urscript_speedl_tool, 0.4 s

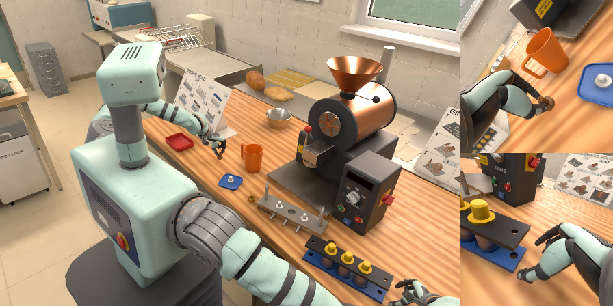R 457 835 493, -43 84 34, 62 0 79, 37, tips 13 5 105, 12 73 106, 6 37 62. L -55 779 1121, 0 100 0, -84 0 -54, 1, tips 13 -30 104, 13 -50 105, 6 -36 57. Base. Camera 870, -1 57 82, 100 1 0

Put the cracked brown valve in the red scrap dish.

speedl(in_tool([0.001, 0.000, 0.000, 0.00, 0.00, 0.00]), a=5) # right
rq_move(139) # right
set_thumb([0.000, 0.000, 0.000]) # right
set_index([0.000, 0.000, 0.000]) # right
set_middle([0.000, 0.000, 0.000]) # right
speedl(in_tool([-0.241, 0.075, 0.012, 0.00, 0.00, 0.00]), a=5) # left
rq_move(254) # left
set_thumb([0.000, 0.000, 0.000]) # left
set_index([0.000, 0.000, 0.000]) # left
set_middle([0.000, -0.003, -0.004]) # left
set_base([0.000, 0.000, 0.000])
